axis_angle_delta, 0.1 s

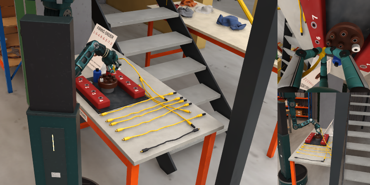R 431 -242 1010, 44 -19 -88, -3 97 -23, 11, tips 0 -14 151, 11 6 151, -12 7 151. Base. Camera -1489 -390 1952, 87 -1 -50, 2 -100 6

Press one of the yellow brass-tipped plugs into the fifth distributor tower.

position: 0.0 0.0 0.0; gripper: 0.0; thumb: 0.0 1.7 -0.9; index: -2.1 -1.2 -1.5; middle: 2.1 -1.2 -1.4
base: 0.0 0.0 0.0
